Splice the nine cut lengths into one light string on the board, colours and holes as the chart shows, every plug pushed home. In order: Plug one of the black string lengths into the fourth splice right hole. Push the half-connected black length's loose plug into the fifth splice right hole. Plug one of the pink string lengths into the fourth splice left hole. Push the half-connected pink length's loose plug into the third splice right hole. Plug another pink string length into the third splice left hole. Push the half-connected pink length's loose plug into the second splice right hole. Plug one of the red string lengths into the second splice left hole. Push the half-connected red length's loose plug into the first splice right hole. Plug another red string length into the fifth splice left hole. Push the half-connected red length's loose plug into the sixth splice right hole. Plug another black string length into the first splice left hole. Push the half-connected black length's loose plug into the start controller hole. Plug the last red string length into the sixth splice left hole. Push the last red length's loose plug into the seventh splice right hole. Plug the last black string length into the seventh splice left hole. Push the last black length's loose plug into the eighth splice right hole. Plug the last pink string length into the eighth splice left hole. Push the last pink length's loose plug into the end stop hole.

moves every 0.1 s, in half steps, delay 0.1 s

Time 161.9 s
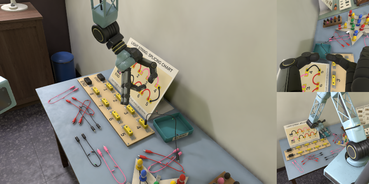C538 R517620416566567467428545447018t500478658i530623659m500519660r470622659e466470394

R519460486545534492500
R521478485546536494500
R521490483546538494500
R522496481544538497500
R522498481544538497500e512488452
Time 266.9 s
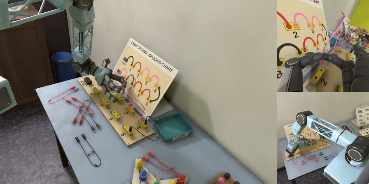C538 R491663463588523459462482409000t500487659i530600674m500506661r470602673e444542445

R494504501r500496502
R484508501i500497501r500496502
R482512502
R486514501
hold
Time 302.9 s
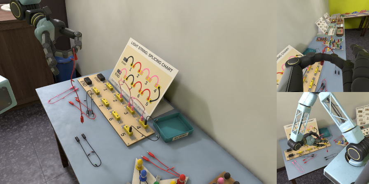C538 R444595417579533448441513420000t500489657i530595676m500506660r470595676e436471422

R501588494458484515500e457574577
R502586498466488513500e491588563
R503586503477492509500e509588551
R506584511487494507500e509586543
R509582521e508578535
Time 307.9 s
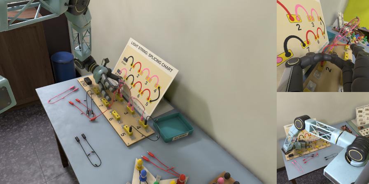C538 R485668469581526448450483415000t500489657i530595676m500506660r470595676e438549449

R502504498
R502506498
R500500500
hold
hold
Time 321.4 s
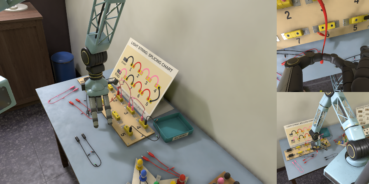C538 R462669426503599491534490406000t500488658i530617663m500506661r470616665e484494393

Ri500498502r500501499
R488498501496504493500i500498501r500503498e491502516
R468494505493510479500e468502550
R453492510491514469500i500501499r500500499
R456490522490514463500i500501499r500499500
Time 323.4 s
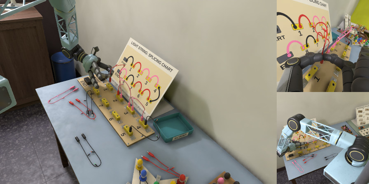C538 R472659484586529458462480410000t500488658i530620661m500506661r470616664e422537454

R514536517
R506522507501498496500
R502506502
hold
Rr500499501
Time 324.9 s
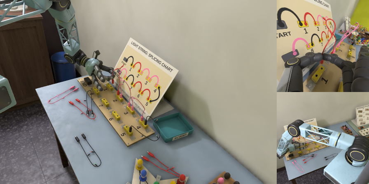C538 R473664487588524459462483409000t500488658i530618663m500506661r470613666e418549455

R486510501
hold
R498502500
hold
hold
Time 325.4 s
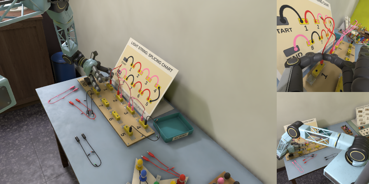C538 R471666488588524459462483409000t500488658i530618663m500506661r470613666e416551456

hold
hold
R500500498
R500502498
R500504500
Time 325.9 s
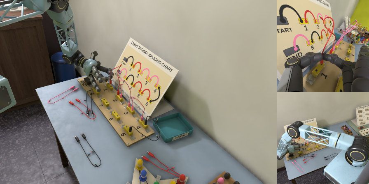C538 R470666488588524459462483409000t500488658i530618663m500506661r470613666e416551456

R502506500
R502504498
R503504497
R503504497
R503504497
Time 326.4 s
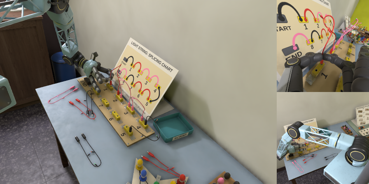C538 R471667487588524459462483409000t500488658i530618663m500506661r470613666e416552456

R502504498
R502506498
R502506500
R502506498
R500500500r500501500
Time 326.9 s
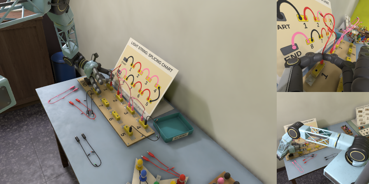C538 R472668487588524459462483409000t500488658i530618663m500506661r470613666e416553456

Rr500501499
Ri500500499r500501499
R500500498
Ri500501499
hold
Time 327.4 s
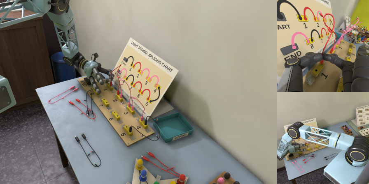C538 R471668487588524459462483409000t500488658i530614666m500506661r470614665e416553456

hold
R499502496
R499504494r500499501
R498506492i500503498
R498506490
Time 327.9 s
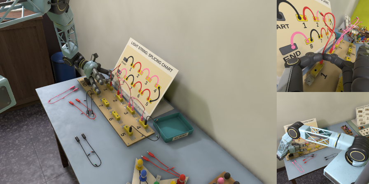C538 R471669486588524459462483409000t500488658i530616665m500506661r470614665e416553456

R498508492i500503497r500501500
R499512496r500502499
R500514498i500501499
R500514498i500498501r500504497
R502514498
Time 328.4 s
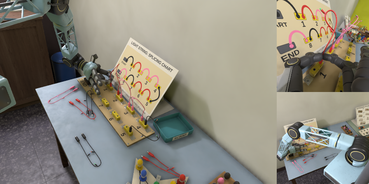C538 R471670485588523459462484409000t500488658i530619662m500507661r470614666e416553456

R502516498i500498501
R500514498
R498516498
R498518498
R497520497
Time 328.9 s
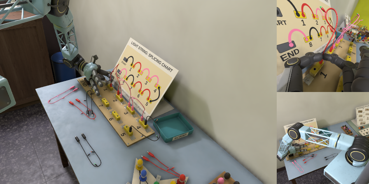C538 R471671485588523459462484409000t500487658i530616663m500507661r470619662e416555456

hold
R500500500
Ri500499501m500491495
R500502500m500492496
hold
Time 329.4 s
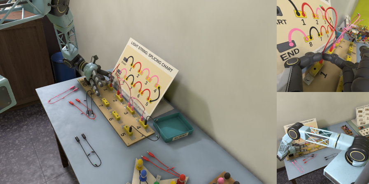C538 R471671485588524459462483409000t500486659i530616664m500507661r470619662e416555456

Ri500501500
hold
R500500500
hold
Ri500501499
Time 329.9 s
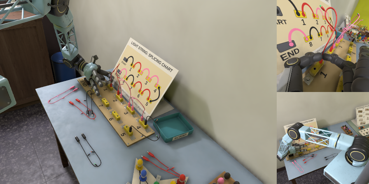C538 R471671485588524459462483409000t500486659i530617664m500507661r470619662e416555456

hold
Rt500504497i500502498m500494496r500502498
Rt500500498i500504497m500500498r500503497
Rt500494499i500506495m500508499r500505496
Rt500492500i500506495m500512499r500508493
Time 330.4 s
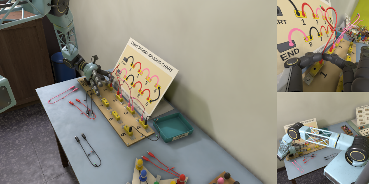C538 R471671485588524459462483409000t500486658i530620661m500508660r470618663e416555456

Rt500492500m500512500
Rt500496500m500507501r500505496
Rm500502500
hold
hold
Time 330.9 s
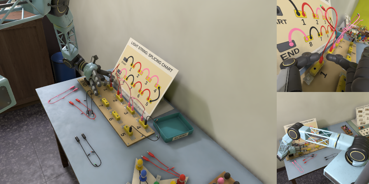C538 R471671485588524459462483409017t500479658i530625657m500519660r470625657e416555456

hold
R498498500
R494496499
R488492501
R483484506
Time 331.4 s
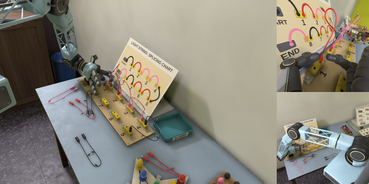C538 R470670486588524459462483409017t500478658i530625657m500519660r470625657e415554456

R478474511
R476462511
R476452511
R477444509
R483446508e498456500
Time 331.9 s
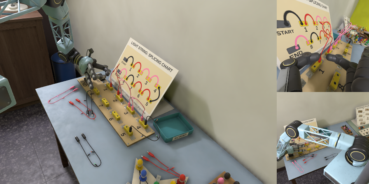C538 R464661488588524459462483409017t500478658i530625657m500519660r470625657e412547457

R493470504500502500500e508480498
Re504498499
hold
hold
R484490483517504513500e536448488
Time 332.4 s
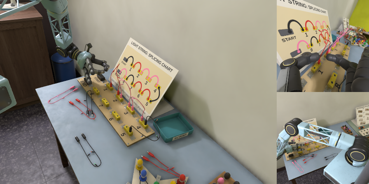C538 R463655489588524459462483409017t500478658i530625657m500519660r470625657e412541457

R468478466535508527500e562394476
R458472456542510534500e566372465
R450480449542512536500e564376456
R444486447541516538500e567386449
R442490441539520541500e567396443
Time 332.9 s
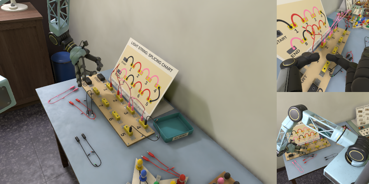C538 R452652479575557466457503410017t500478658i530625657m500519660r470625657e425517450

R442492439539522541500e570406436
R438496438537522541500e571416432
R438498438534524544500e572428427
R441502437532526544500e574440427
R447518442530526545500e576464433
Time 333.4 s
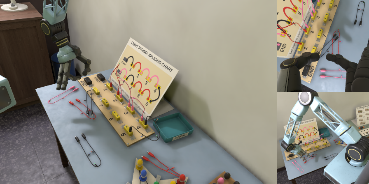C538 R435651463543588480437514424017t500478658i530625657m500519660r470625657e442492434

R452536447528524545500e575488441
R459556453523524542500e574518455
R465570462520520537500e568542473
R476578472515516530500e561562487
R483578479509512523500e552570495
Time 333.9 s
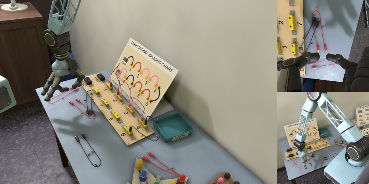C538 R422665452508600497419505442017t500479658i530625657m500519660r470625657e459492421

R491552488505506513500
R495520495
hold
hold
hold
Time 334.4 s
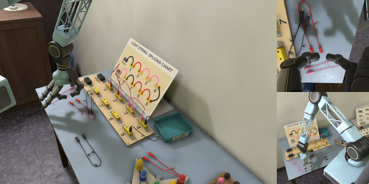C538 R420673450500600499416500445017t500479658i530625657m500519660r470625657e466502421

hold
hold
R521518493
R538538486502500502500
R534546487
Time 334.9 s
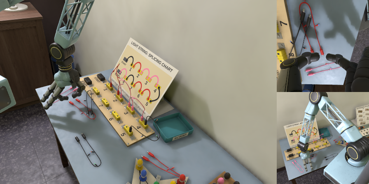C538 R423676449500600499416500445017t500479658i530625657m500519660r470625657e466503421

R517542494
R506536499
R500526500e511530502
R500514498
hold
